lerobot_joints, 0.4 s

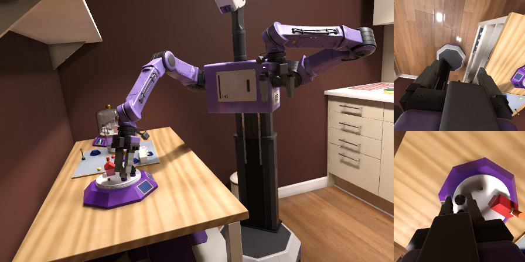R joints 118 2 6 63 -2 -39 19, 709 -227 105, 38 0 -93, 0 -100 0, 35. L joints 149 68 57 128 79 119 -120, 362 249 303, 0 0 -100, 71 -71 0, 94. Torso joints 758. Base. Camera 1391 497 459, -84 -49 -24, -48 87 -10
{"right_j1.pos": 118.1, "right_j2.pos": 1.9, "right_j3.pos": 6.3, "right_j4.pos": 63.3, "right_j5.pos": -2.2, "right_j6.pos": -38.6, "right_j7.pos": 19.0, "right_grip.pos": 38, "left_j1.pos": 149.0, "left_j2.pos": 68.2, "left_j3.pos": 57.4, "left_j4.pos": 127.6, "left_j5.pos": 79.2, "left_j6.pos": 119.3, "left_j7.pos": -120.4, "left_grip.pos": 100, "t1.pos": 758.3, "forward.pos": 0.0, "left.pos": 0.0, "turn_left.pos": 0.0}

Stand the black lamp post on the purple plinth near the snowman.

{"right_j1.pos": 127.1, "right_j2.pos": 4.5, "right_j3.pos": 4.6, "right_j4.pos": 68.7, "right_j5.pos": -0.4, "right_j6.pos": -43.4, "right_j7.pos": 21.3, "right_grip.pos": 41, "left_j1.pos": 149.0, "left_j2.pos": 68.1, "left_j3.pos": 57.5, "left_j4.pos": 127.6, "left_j5.pos": 79.3, "left_j6.pos": 119.3, "left_j7.pos": -120.3, "left_grip.pos": 100, "t1.pos": 758.3, "forward.pos": 0.0, "left.pos": 0.0, "turn_left.pos": 0.0}
